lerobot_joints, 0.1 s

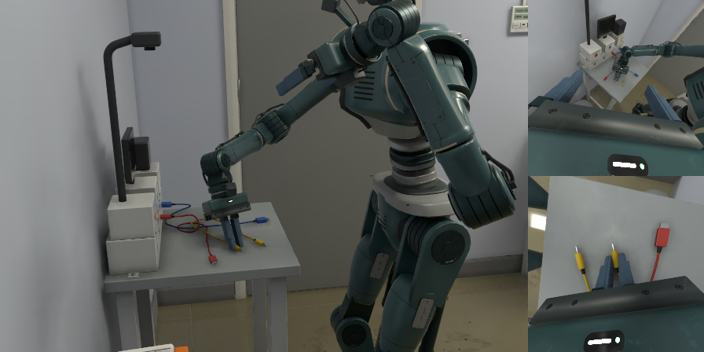R joints 47 21 -69 81 71 -75 -65, 426 -18 15, -16 36 -92, 91 42 0, 11. L joints 10 57 44 131 -63 93 -10, 316 280 447, 45 -74 -50, -84 -54 3, 110. Torso joints 484. Base. Camera 554 1237 576, -15 -94 -29, -99 17 -2
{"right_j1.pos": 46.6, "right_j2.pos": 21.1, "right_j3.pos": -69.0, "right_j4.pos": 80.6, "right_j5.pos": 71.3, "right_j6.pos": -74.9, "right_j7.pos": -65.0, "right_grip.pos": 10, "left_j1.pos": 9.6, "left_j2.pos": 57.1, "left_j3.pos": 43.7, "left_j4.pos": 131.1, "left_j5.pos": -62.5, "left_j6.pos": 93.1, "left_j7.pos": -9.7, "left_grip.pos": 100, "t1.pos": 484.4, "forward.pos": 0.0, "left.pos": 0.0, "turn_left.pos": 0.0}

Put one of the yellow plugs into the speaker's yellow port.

{"right_j1.pos": 46.5, "right_j2.pos": 21.7, "right_j3.pos": -68.5, "right_j4.pos": 81.8, "right_j5.pos": 71.4, "right_j6.pos": -74.8, "right_j7.pos": -63.8, "right_grip.pos": 0, "left_j1.pos": 9.6, "left_j2.pos": 57.1, "left_j3.pos": 43.8, "left_j4.pos": 131.1, "left_j5.pos": -62.5, "left_j6.pos": 93.1, "left_j7.pos": -9.6, "left_grip.pos": 100, "t1.pos": 484.4, "forward.pos": 0.0, "left.pos": 0.0, "turn_left.pos": 0.0}
